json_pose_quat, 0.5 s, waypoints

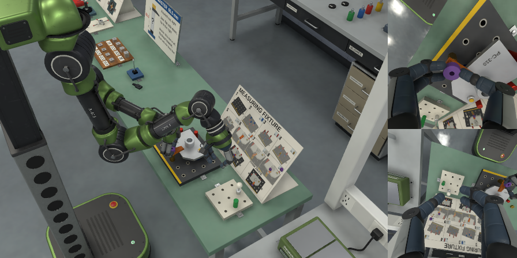R 422 -464 318, 0 0 -100, -36 93 0, 28, tips 0 -23 146, 12 22 146, -12 22 147. L 397 -161 82, 0 -1 -100, 81 58 0, 20, tips 0 19 129, 12 -19 130, -12 -18 130. Base. Camera -77 -1159 1367, 35 60 -72, 86 -50 0
{"right": {"position": [0.422, -0.464, 0.318], "rotation": [0.001, -0.183, 0.983, 0.001], "gripper": 0.028, "thumb": [0.000, -0.023, 0.146], "index": [0.012, 0.022, 0.146], "middle": [-0.012, 0.022, 0.147]}, "left": {"position": [0.397, -0.161, 0.082], "rotation": [0.002, 0.457, 0.889, -0.002], "gripper": 0.020, "thumb": [0.000, 0.019, 0.129], "index": [0.012, -0.019, 0.130], "middle": [-0.012, -0.018, 0.130]}, "base": [0.000, 0.000, 0.000]}

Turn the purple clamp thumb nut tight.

{"right": {"position": [0.423, -0.464, 0.318]}, "left": {"position": [0.399, -0.161, 0.082], "rotation": [0.006, 0.509, 0.861, 0.002], "gripper": 0.005, "thumb": [0.000, 0.001, 0.116], "index": [0.012, -0.004, 0.122], "middle": [-0.012, -0.003, 0.122]}}
